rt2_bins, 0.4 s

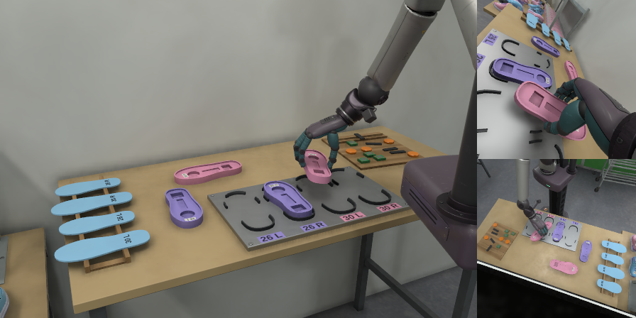R 446 271 77, 1 12 -99, 6 99 12, 56, tips 15 9 125, 21 79 126, 4 81 126, -12 84 122, -28 77 109. Base. Camera -622 520 555, 92 -4 -40, -5 -100 -1

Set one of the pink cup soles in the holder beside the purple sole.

0 93 120 120 116 128 182 147 128 129 128 128 128 128 128 128 128 128 127 128 128 128 128 128 128 128
